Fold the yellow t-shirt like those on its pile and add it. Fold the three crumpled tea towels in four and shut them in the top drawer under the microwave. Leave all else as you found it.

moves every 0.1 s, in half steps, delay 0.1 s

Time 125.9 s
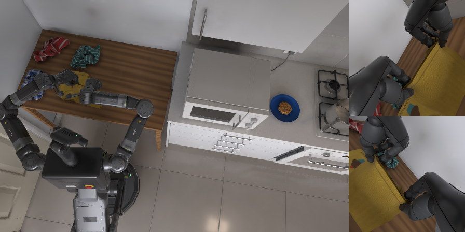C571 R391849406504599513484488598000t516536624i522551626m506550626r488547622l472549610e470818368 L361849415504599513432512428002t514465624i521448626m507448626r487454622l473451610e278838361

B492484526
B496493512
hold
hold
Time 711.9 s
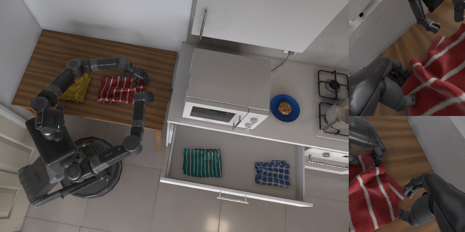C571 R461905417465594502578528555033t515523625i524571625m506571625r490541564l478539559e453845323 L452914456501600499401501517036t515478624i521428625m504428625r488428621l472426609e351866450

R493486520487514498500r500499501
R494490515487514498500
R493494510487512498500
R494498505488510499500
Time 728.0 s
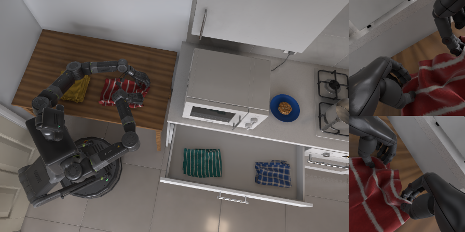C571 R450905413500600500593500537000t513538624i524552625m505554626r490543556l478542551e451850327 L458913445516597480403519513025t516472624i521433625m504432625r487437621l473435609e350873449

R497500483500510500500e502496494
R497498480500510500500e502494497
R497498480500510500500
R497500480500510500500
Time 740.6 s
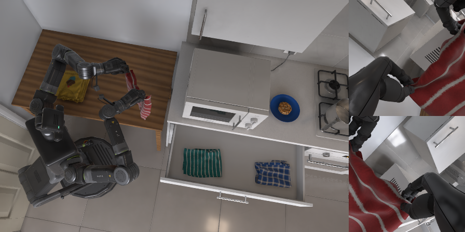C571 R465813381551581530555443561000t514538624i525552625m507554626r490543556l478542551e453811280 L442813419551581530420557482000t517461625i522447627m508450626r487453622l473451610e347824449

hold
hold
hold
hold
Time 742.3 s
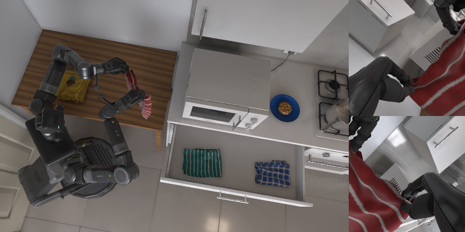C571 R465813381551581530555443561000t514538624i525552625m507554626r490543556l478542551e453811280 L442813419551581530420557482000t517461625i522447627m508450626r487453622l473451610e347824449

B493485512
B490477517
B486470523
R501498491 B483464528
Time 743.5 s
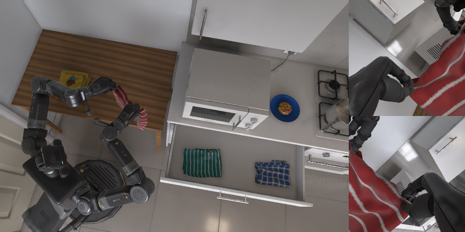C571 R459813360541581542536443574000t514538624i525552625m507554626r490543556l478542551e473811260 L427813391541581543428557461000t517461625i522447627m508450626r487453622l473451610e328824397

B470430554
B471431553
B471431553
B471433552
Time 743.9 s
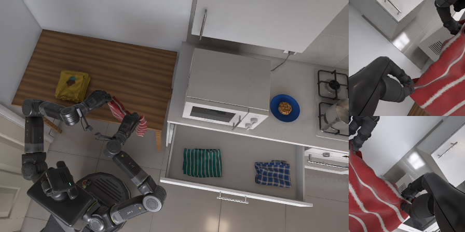C571 R459813348534581548524443578000t514538624i525552625m507554626r490543556l478542551e488811252 L422813373534581548435557450000t517461625i522447627m508450626r487453622l473451610e324824365

B472437549
B473439547
B475443544
B477448540
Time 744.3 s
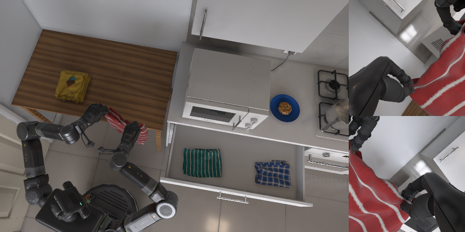C571 R460813336527581553513443581000t514538624i525552625m507554626r490543556l478542551e503811245 L420813356527581553442557442000t517461625i522447627m508450626r487453622l473451610e324824333

B480453536
B482459532
B484465528
B487472522
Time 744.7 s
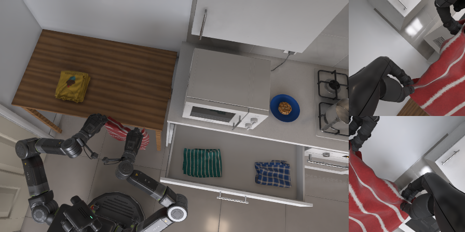C571 R462813329521581555505443582000t514538624i525552625m507554626r490543556l478542551e514811242 L421813344521581555449557436000t517461625i522447627m508450626r487453622l473451610e327824311

B491480515
B494487510
B497494505
hold
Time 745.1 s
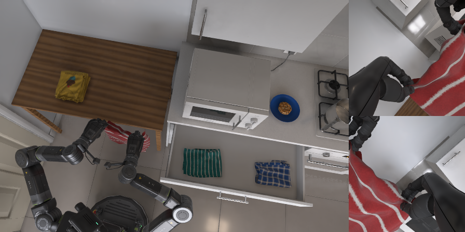C571 R463813325519581556502443582000t514538624i525552625m507554626r490543556l478542551e519811241 L421813339519581556451557434000t517461625i522447627m508450626r487453622l473451610e329824300

hold
hold
hold
hold
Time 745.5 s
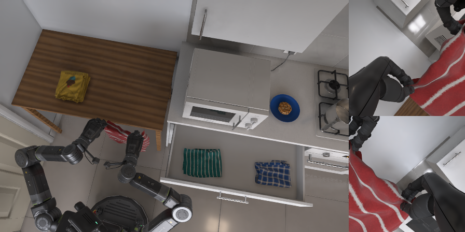C571 R462813326519581556501443582000t514538624i525552625m507554626r490543556l478542551e520811241 L420813340519581556451557434000t517461625i522447627m508450626r487453622l473451610e329824300

hold
hold
hold
hold
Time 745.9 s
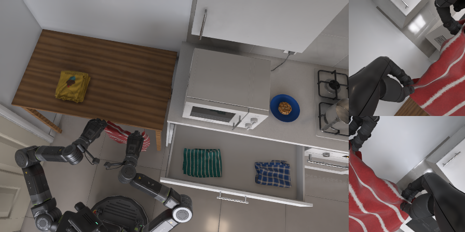C571 R463813325519581556501443582000t514538624i525552625m507554626r490543556l478542551e520811241 L421813339519581556451557434000t517461625i522447627m508450626r487453622l473451610e329824299

hold
hold
hold
hold
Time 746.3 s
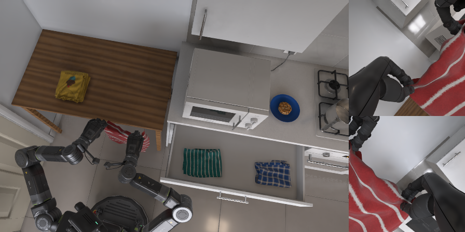C571 R463813325519581556501443582000t514538624i525552625m507554626r490543556l478542551e520811241 L421813339519581556451557434000t517461625i522447627m508450626r487453622l473451610e329824299

hold
hold
hold
hold
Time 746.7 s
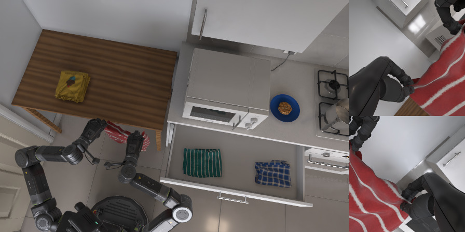C571 R463813325519581556501443582000t514538624i525552625m507554626r490543556l478542551e520811241 L421813339519581556451557434000t517461625i522447627m508450626r487453622l473451610e329824299

hold
hold
hold
hold
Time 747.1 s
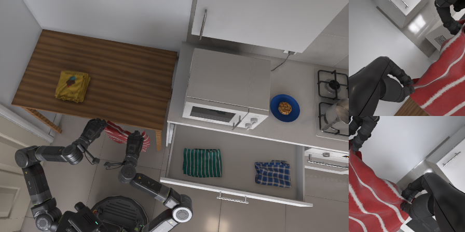C571 R463813325519581556501443582000t514538624i525552625m507554626r490543556l478542551e520811241 L421813339519581556451557434000t517461625i522447627m508450626r487453622l473451610e329824299

B500498500
B501493500
B501487500
B501480500
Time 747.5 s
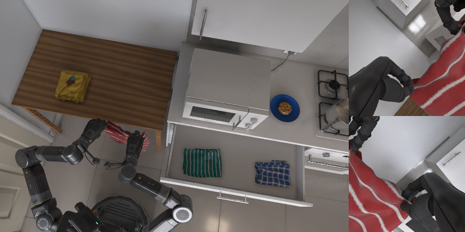C571 R463813325519581556501443582000t514538624i525552625m507554626r490543556l478542551e521811241 L421813339519581556452557434000t517461625i522447627m508450626r487453622l473451610e330824299

B501474500
B502468500
B503462501
B503457501
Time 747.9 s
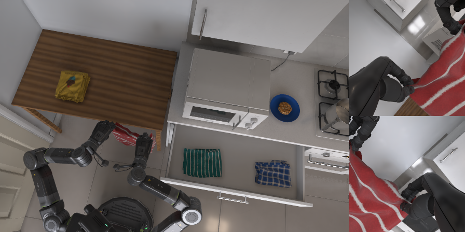C571 R475813323519581556501443582000t514538624i525552625m507554626r490543556l478542551e531811239 L433813337519581556451557434000t517461625i522447627m508450626r487453622l473451610e340824297

B504452501
B504447500
B504444500
B504439500
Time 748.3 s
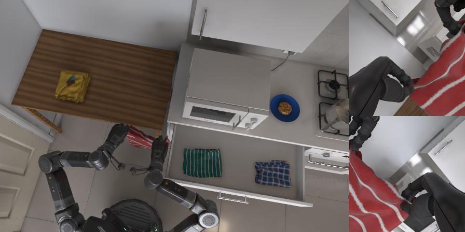C571 R495813319519581556501443582000t514538624i525552625m507554626r490543556l478542551e550811235 L453813333519581556452557434000t517461625i522447627m508450626r487453622l473451610e359824293

B504435501
B505433501
B505431500
B505428500
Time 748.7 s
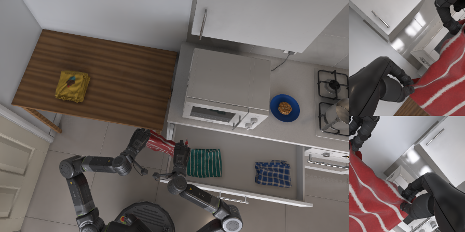C571 R522813314519581556501443582000t514538624i525552625m507554626r490543556l478542551e575811230 L479813328519581556452557434000t517461625i522447627m508450626r487453622l473451610e385824288

B505427501
B505425501
B505425501
B505425500
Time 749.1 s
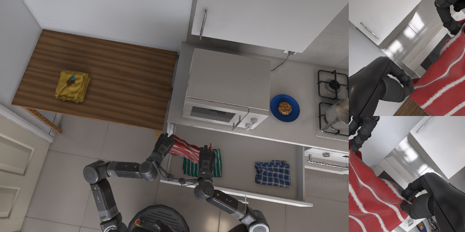C571 R551813308519581556501443582000t514538624i525552625m507554626r490543556l478542551e605811225 L509813322519581556452557434000t517461625i522447627m508450626r487453622l473451610e414824282

B505426500
B505427500
B505429501
B505431501
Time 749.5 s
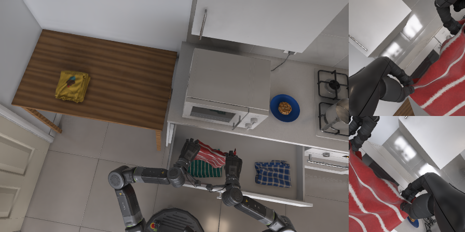C571 R582813302519581556501443582000t514538624i525552625m507554626r490543556l478542551e635811219 L539813316518581556452557434000t517461625i522447627m508450626r487453622l473451610e444824276

B505434501
B504436501
B504440501
B504444500
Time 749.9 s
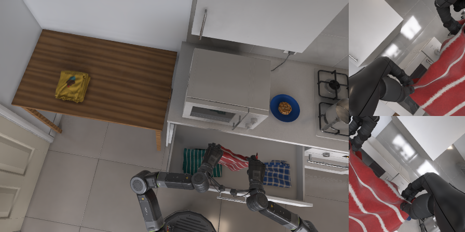C571 R608813297518581556501443582000t514538624i525552625m507554626r490543556l478542551e663811214 L566813311518581556452557433000t517461625i522447627m508450626r487453622l473451610e472824271

B504450500
B503453500
B503459501
B502464500
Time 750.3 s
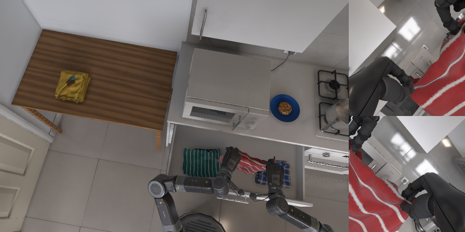C571 R629813294518581556501443582000t514538624i525552625m507554626r490543556l478542551e684811210 L586813307518581556452557433000t517461625i522447627m508450626r487453622l473451610e493824267

B502470500
B501476500
B501482501
B501489500
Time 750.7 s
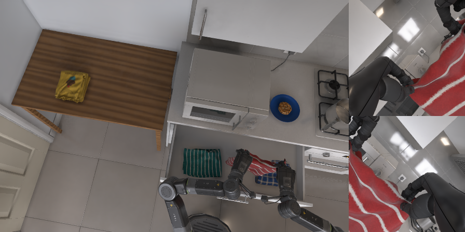C571 R640813291518581556501443582000t514538624i525552625m507554626r490543556l478542551e697811208 L598813305518581556452557433000t517461625i522447627m508450626r487453622l473451610e506824264

B501494500
hold
hold
hold
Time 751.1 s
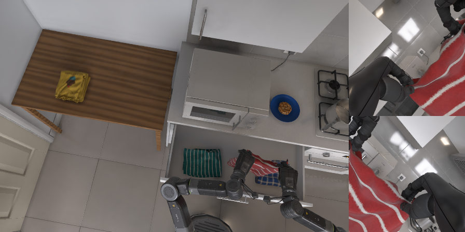C571 R642813291518581556500443582000t514538624i525552625m507554626r490543556l478542551e700811207 L600813305518581556452557433000t517461625i522447627m508450626r487453622l473451610e509824264

hold
hold
hold
hold
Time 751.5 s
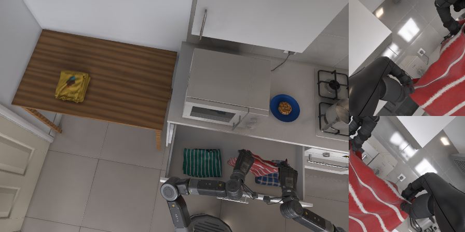C571 R642813291518581556500443582000t514538624i525552625m507554626r490543556l478542551e700811207 L600813304518581556452557433000t517461625i522447627m508450626r487453622l473451610e509824264

hold
hold
hold
hold
R502500511500498500500 L500500510500498500500
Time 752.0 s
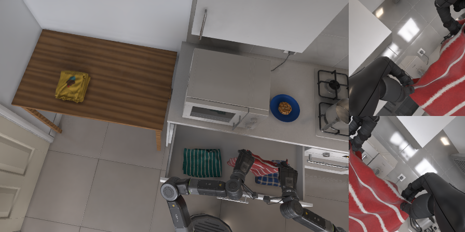C571 R642813291518581556501443582000t514538624i525552625m507554626r490543556l478542551e700811207 L600813304518581556452557433000t517461625i522447627m508450626r487453622l473451610e509824264

R503502527 L502502524498496499500
R505506541499496502500 L505506534497494500500
R504508545496496502500 L504508538497494500500
R506510546496496502500 L503510540497494500500
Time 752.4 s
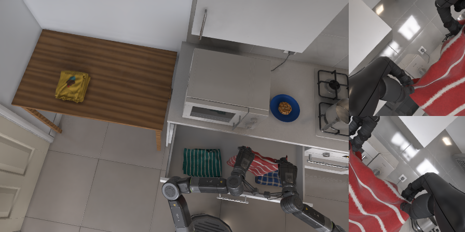C571 R643814297517581556499444583000t514538624i525552625m507554626r490543556l478542551e699812209 L600814310516582555454556431000t517461625i522447627m508450626r487453622l473451610e510825264

R505512548499496502500 L503514540497494500500
R508516550499494502500e494516518 L505518541497492500500
R508522550499494502500e491514519 L505520541498492499500
R507524548498494503500 L506522539498492499500
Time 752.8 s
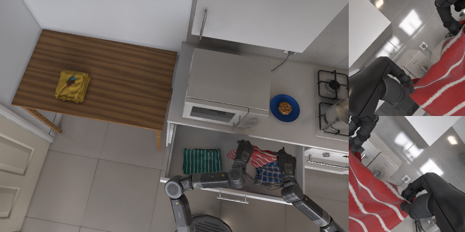C571 R644817308514583554497446584000t515538624i525552625m507554626r490543556l478542551e698815214 L601818319514583554457554428000t517461625i522447627m508450626r487453622l473451610e514827266

R506528546496494502500 L506528536496492499500
R507528545496494502500 L505528534494492501500
R506532539494494501500 L505532531494494501500
R507534535494494501500 L504536528494494501500e511512505
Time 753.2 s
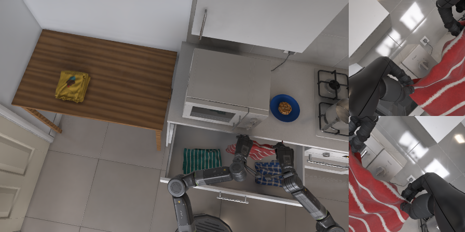C571 R645824318510585552495449586000t515538624i525552625m507554626r490543556l478542551e696819218 L602824327511585552461552424000t517461625i522447627m508450626r487453622l473451610e517829268

R506538532494494501500 L503538527494494501500e511512505
R504540528494496501500 L502538521494494501500e511512505
R504540525494496501500 L503540517494494501500
R503534520 L502534514494496501500
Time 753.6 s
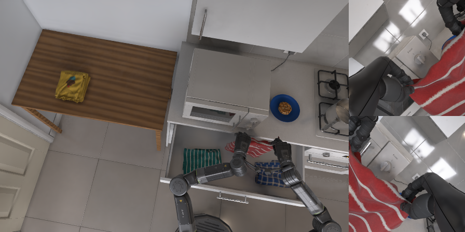C571 R646833325508587548492453588000t515538624i525552625m507554626r490543556l478542551e694823221 L603833332508587548464548420000t517461625i522447627m508450626r487453622l473451610e519832269

R502528514497496500500 L502528511
R500514507 L501516506
L500504500500498500500
R500496497
